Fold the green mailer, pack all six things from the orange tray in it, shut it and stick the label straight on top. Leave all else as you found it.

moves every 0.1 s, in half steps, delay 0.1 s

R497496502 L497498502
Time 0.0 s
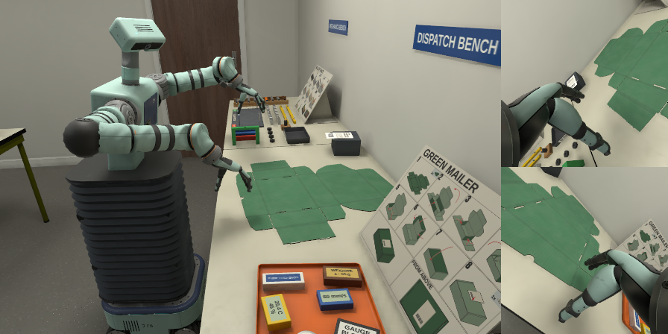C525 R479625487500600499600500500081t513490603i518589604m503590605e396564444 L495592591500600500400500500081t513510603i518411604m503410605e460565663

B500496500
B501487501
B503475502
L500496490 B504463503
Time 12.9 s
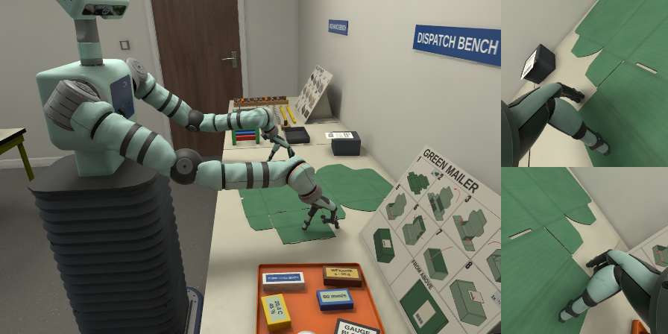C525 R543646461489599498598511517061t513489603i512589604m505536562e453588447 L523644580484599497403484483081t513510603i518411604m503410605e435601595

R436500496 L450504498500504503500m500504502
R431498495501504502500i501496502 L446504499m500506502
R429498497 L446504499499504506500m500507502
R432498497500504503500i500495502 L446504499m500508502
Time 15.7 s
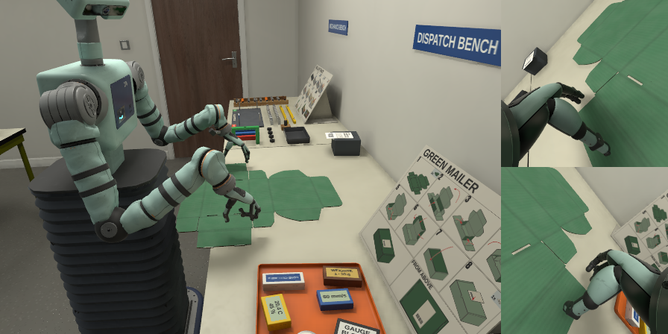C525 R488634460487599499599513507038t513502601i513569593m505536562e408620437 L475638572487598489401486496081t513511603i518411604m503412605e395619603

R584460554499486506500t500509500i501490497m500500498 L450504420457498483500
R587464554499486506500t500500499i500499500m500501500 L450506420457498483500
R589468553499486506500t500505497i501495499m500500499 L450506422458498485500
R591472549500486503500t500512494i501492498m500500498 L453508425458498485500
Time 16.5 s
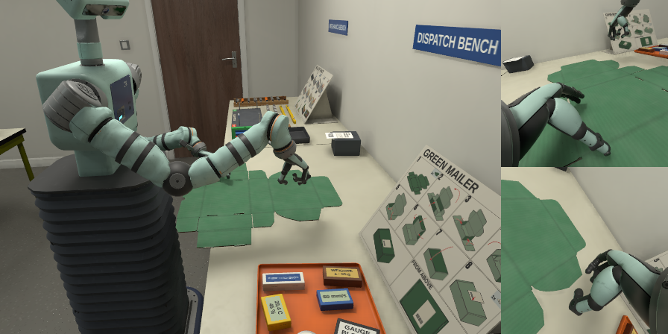C525 R527621480479598494594522525023t513514591i514564591m505537562e449595451 L458641540508578438400507495081t513511603i518411604m503410606e362621589

R557504502 L497524500499500496500
R526502498 L496512501499500488500
L494510499501502484500
L496510498502500483500
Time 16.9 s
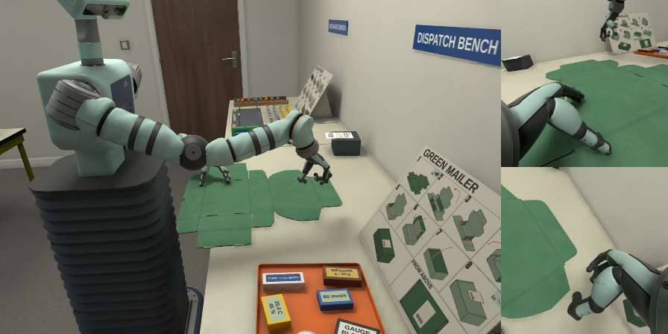C525 R540622481479598494594522525028t513511590i513567591m505537563e457581455 L458646539512576436401511495081t515511603i518411604m506410605e360621590

L496512498501500484500t497500500m497501500
L496514498502500486500
L499514498502500486500t496500500
L499514498502500486500
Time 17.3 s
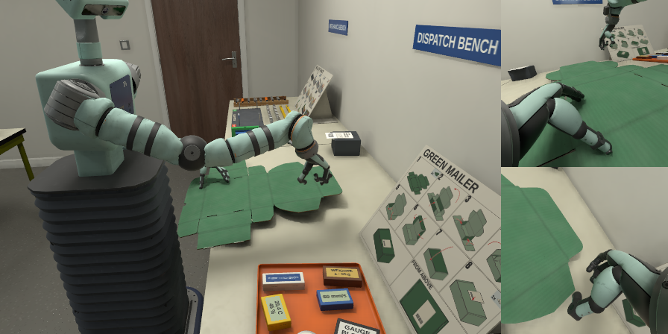C525 R540622481480598494594521525028t513511590i513567591m505537563e457582455 L457646539522574437403524495081t515511603i518411604m506409605e356619591

L499514498503500490500t495499500m496502501
L499512498502500496500t494499500m495502501
hold
Lt493499500
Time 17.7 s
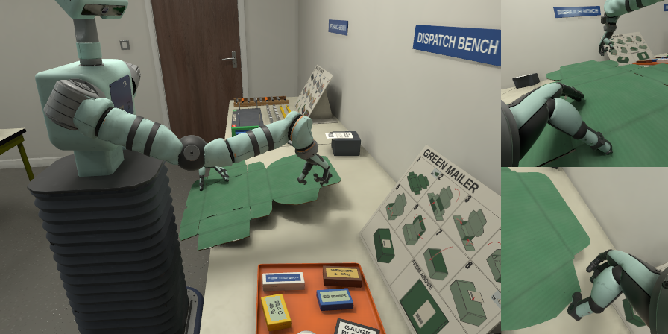C525 R540622481480598494595521525028t513511590i513567591m505537563e457582455 L457647539529572437406533495081t515511603i518411604m506409604e355618593

Lt493499500m494503502
Lt492499500
Lm493504502
R504500502 Lt491499499
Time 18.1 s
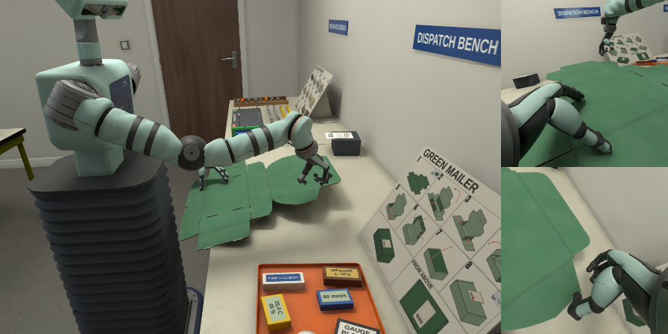C525 R540622480480598494595521525028t513511590i513567591m505537563e457582455 L457647539529572437406533495081t515510603i518411604m506409605e355618593

Lm493504501
Lm492505501
Lt491499500
hold
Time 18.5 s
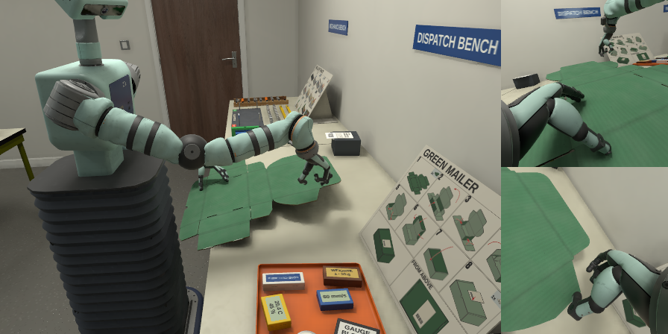C525 R540622481480598494595521525028t513511590i513567591m505537563e458581456 L457647539529572437406533495081t514511603i518411604m505409605e355618593

Lt491498500
Lm493505501
R506518498
R510542497 Lt491498499m493506501
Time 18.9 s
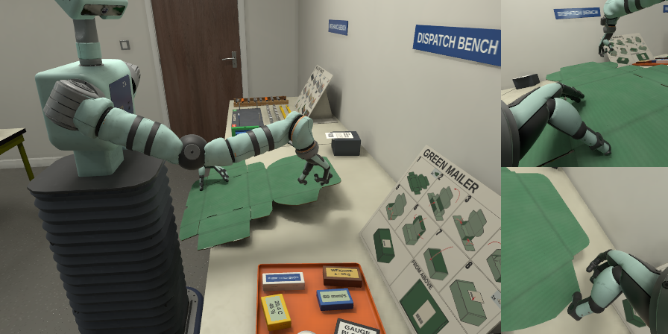C525 R540623481480598495595521525028t513511590i513567591m505537563e458581456 L457647539529572437406533495081t514511603i518411604m504409605e355618593

R510552497500500497500 Lt490498499
R506550498 Lm493506501
R493536498500502500500
R479520499498502504500 Lt488497499
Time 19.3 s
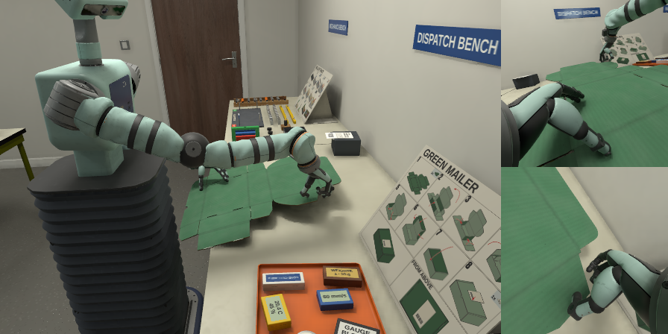C525 R541634480481598495595520525028t513511590i513567591m505537563e458580457 L457647539529572437406533495081t513511603i518411604m504409605e355618593

R473506501498500507500 Lm493507501
R473500501499500508500
R483498501498500507500 Lm493507501
Lt489496499
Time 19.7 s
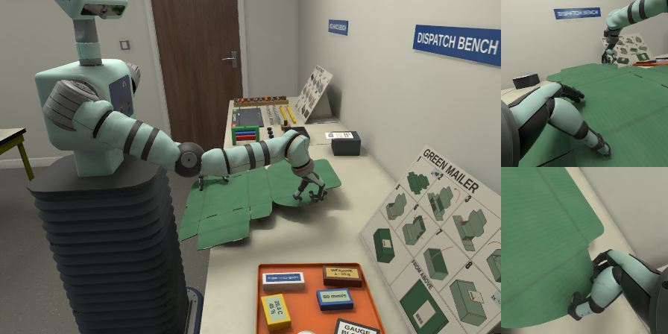C525 R536635479476597494594525524029t513511590i513568592m505537563e455586455 L457646539529572437406533495081t512512603i518411604m503410605e355618593

R500498503 Lt489496499
hold
R500498503m500499499 Lt491495500
R492488503502502499500 L502512503501502512500t492495500
R487474503502506496500 L504512502502502522500t493495500m494508501
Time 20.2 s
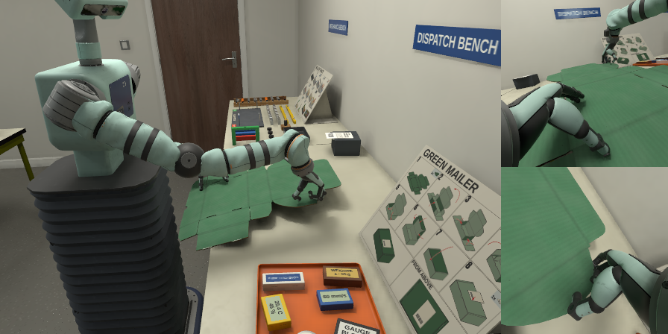C525 R535635479475597493594526524029t513511590i513568592m505537563e455587455 L457646539529572437406533495081t512512602i518411604m503410605e355618592

R481466502501506494500 L505510504501502527500t495496500m494508502
R480462500501502494500 L504510502499502531500t497495500
R478458502501500494500i501497499 L506510501500500533500t496495501
R474452502501500494500 L504510499500500533500t500495501
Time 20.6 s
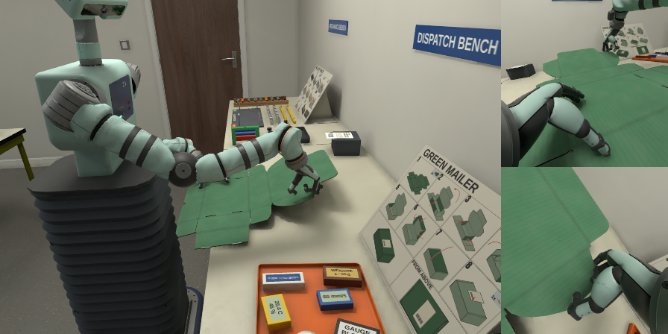C525 R532629479479598495595521521029t513511590i513570592m505536562e451593452 L457646539517575436402518496081t513511602i518411604m503409604e358620591

R463442501502500493500i501496498m501501501 L503512498500502530500m493509502
R449432499503500490500e472532486 L503512498501502527500t498495501m493509503
R438430498503500490500e471530482 L500514497500502523500t500501501
R428436498502498493500i501495498m500501501e474524477 Lt500503500m492509503
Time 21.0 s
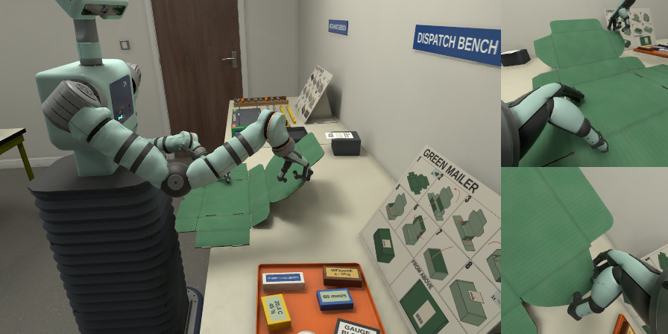C525 R524617479486599497597514521029t513511590i513570592m506536562e445599450 L458645539505576435400502495081t512507603i518411604m505410604e364622590

R422444500i501495498m500501501e476524488 Lt499504500
R419452500i501494498e478520497 L496520495t501503500m491509503
R416460499499500506500e484510479
R413468499497500510500i501493498e493494445
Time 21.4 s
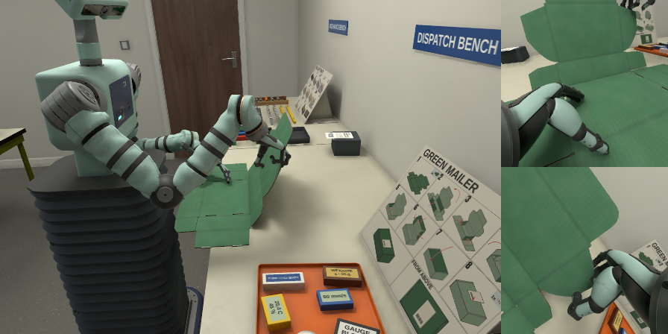C525 R507604478491600498597510521029t513511590i513570591m506536562e439605447 L458644539503576435400500495081t511510603i518411604m505410605e364622590

R412478497498498514500m499501501e505468405
R410486499498498517500i500496499m499501501e511440377
R409498497496500518500e505432385 Lm490510503
R408506495499500518500i500499500m500499500e496442412
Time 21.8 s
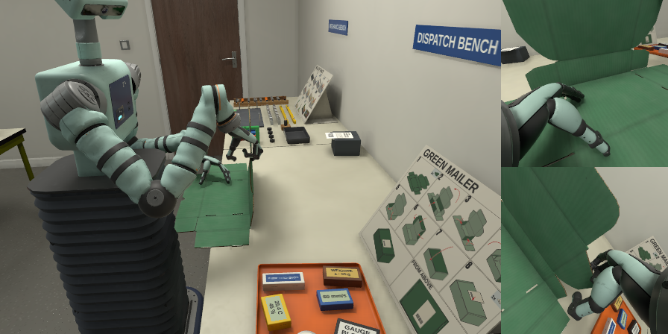C525 R487599478485599496596516521027t513511590i514564590m505537563e439599428 L458644539503576435400500495081t513511603i518411604m505410605e364622590

R409514497499500518500i500500501e488462436
R412524497498500517500i500501501e483476452 Lm490510502
R416536496498500517500e475494464
R419544497498500514500i500501500e465512474 Lm490511502
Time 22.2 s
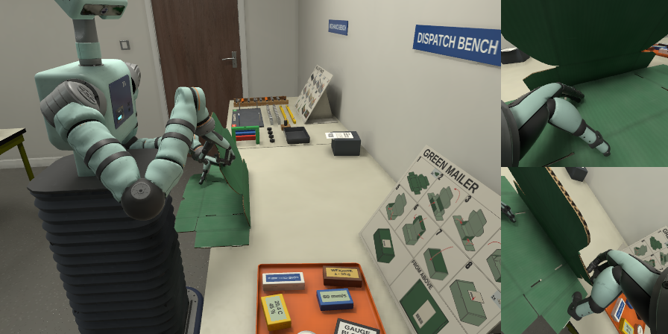C525 R466602477475597494594526521027t513511590i513565591m505536563e436591413 L458644539504576435400501495081t513511603i518411604m504409605e364622590

R435540497499500511500i499501500e465518484
R453534498499500508500i499501500e462536504
R470526500498500507500i499501501e454566533
R488512501
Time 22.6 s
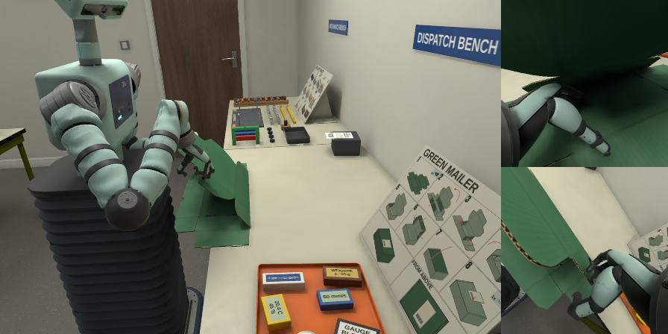C525 R451611476468595493592533520028t513511590i513567591m505536563e428596410 L458644539504576435400501495081t513511603i518411604m504410605e364622590

R500502503501500502500
hold
Ri500501500 Lm490512502
R510492500
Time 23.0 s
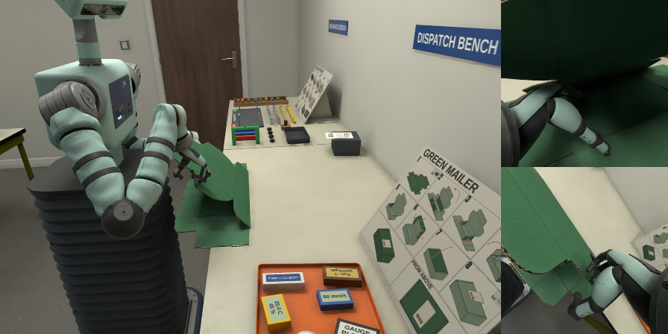C525 R449613476467594493592534520028t513511590i513567592m505536563e423603414 L458644539504576435400501495081t513511603i518411604m504410605e364622590

R531476501500500497500e532472493
R557460502501500494500e551454491
R581450503501500492500e558444493
R599452504503500488500e553446500
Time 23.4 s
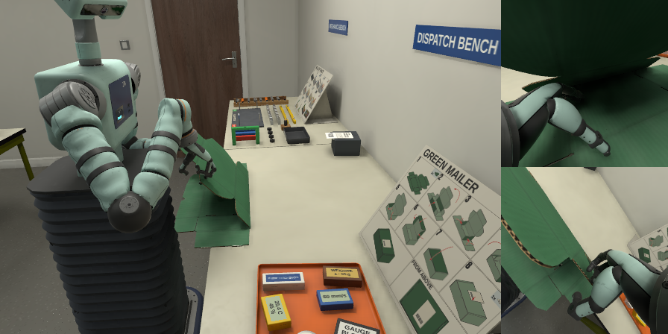C525 R456608476469595493593532520029t513511590i513568592m505536563e430597413 L458644539504576435400501495081t513511603i518411604m503409605e364622590

R606460504503500485500i500499500e542458505
R611472503503500485500e530488522
R615488505505500484500 Lm491512502
R615504505505500484500
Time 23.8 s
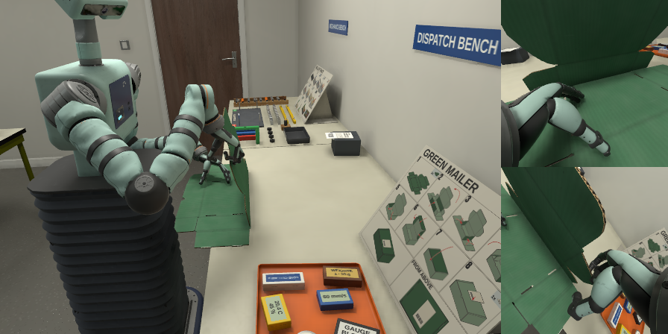C525 R478599477478597495595523521028t513511590i513568592m505536563e440588415 L458644539504576435400501495081t513511603i518411604m503410605e364622590

R611520503503500485500
R604534490502500486500
R586546464500500490500m499501501
R561556435499500493500
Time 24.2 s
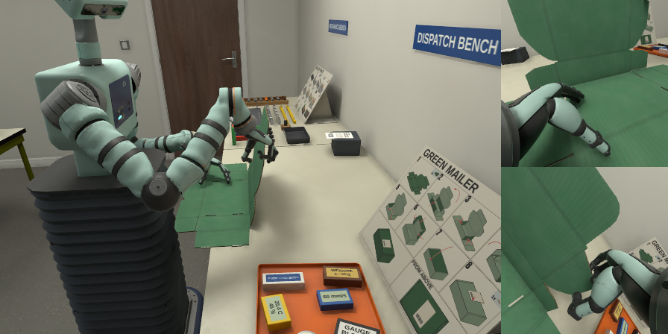C525 R503602477487599498597513522028t513511590i513567592m506536562e443594427 L458644539503576435400501496081t513511603i518411604m503410605e364622590

R534560413504500495500
R508566418508502497500
R480584447515502496500
R460598478522500496500m501500500 Lm491512503
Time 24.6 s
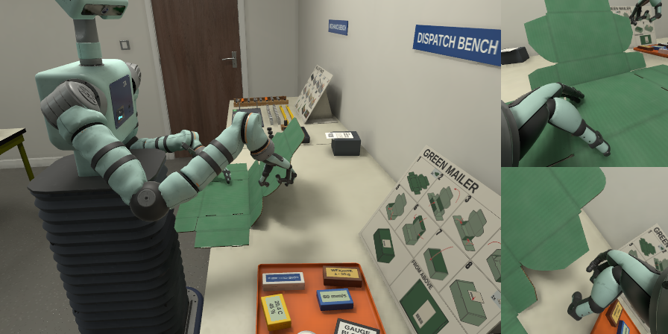C525 R512615462489599501597510522028t513511590i513567592m505537563e435598421 L458644539503576435400501496081t513511603i518411604m503411605e364622590

R450600494525500496500e406560497
R452594500523502497500 Lm491512503
R462576499519502498500
R474550500514500499500
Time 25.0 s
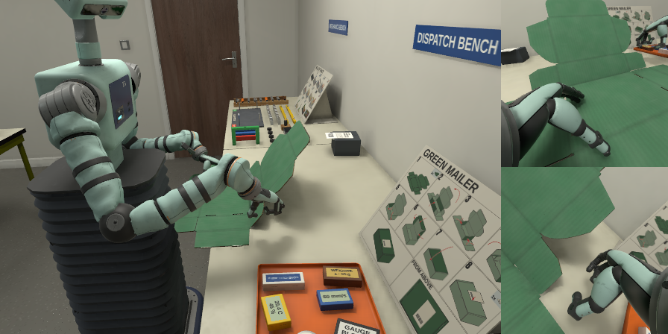C525 R502637459492598518597504522029t513511590i513567592m505537563e417610419 L458644539503576435400501495081t513511603i518411604m503410605e364622590

R488524501
hold
hold
hold
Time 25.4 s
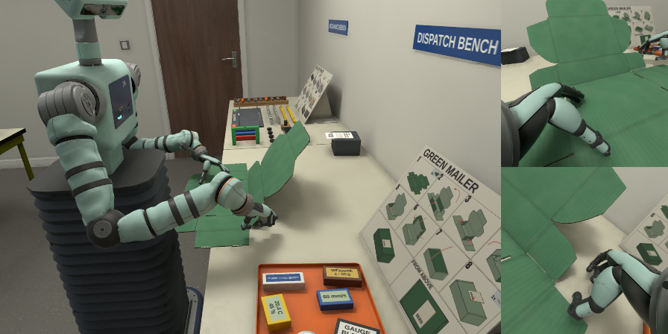C525 R498643459493597524597502523029t513511590i513567592m506537563e411612420 L458644539504576435400501495081t513511603i518411604m503410605e364622590

Lm491513502
hold
R504500502
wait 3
R496498528
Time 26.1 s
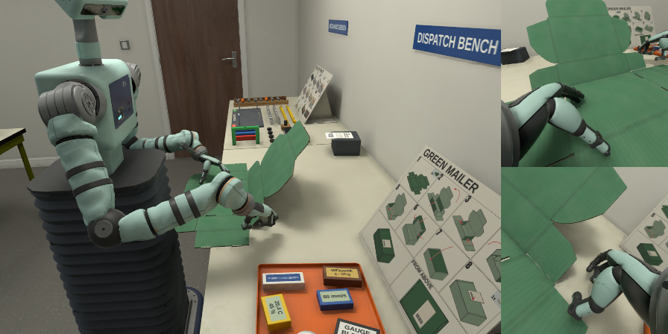C525 R498643459492597524597502523029t513511590i513567592m506537563e411612420 L458644539504576435400501495081t513511603i518411604m503410605e364622590

R490496553
R477482548496490495500
R458468535494476492500
R448460525491460489500
